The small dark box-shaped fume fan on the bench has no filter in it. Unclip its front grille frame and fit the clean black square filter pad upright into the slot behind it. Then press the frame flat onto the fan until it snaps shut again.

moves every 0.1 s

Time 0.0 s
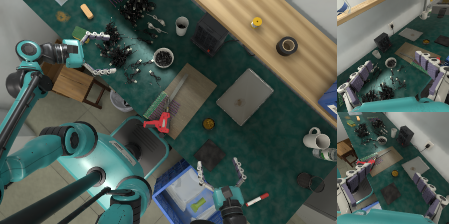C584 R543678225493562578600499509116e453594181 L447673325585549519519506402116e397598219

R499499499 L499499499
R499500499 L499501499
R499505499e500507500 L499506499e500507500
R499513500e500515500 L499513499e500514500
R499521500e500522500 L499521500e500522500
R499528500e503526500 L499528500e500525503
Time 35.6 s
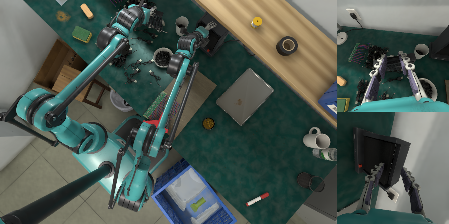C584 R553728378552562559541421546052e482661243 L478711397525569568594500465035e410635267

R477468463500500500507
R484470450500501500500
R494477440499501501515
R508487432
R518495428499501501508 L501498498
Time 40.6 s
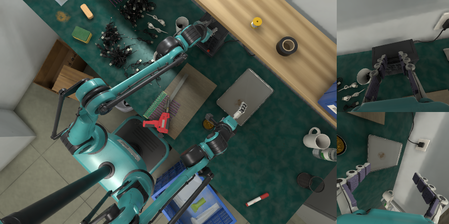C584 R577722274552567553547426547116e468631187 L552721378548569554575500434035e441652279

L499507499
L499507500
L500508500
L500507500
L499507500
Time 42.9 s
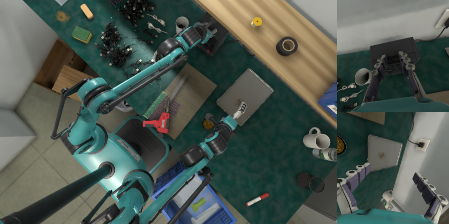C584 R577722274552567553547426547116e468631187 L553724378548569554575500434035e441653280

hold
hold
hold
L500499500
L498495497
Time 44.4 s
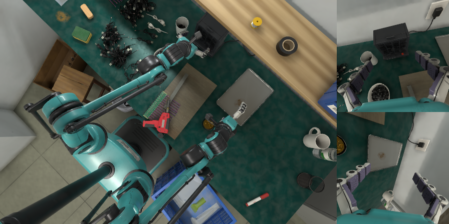C584 R577722274552567553547426547116e468631187 L535718359548569554575500434116e424638264

hold
hold
hold
hold
hold
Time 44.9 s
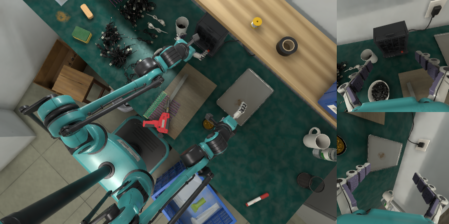C584 R577722274552567553547426547116e468632187 L533718356548569554575500434116e422637263

hold
hold
hold
hold
hold
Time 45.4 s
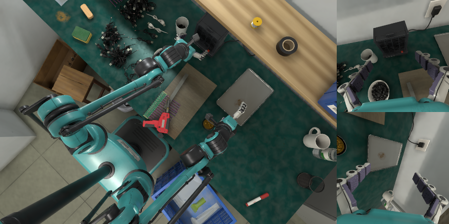C584 R577722274552567553547426547116e468631187 L533718356548569554575500434116e422637263

done
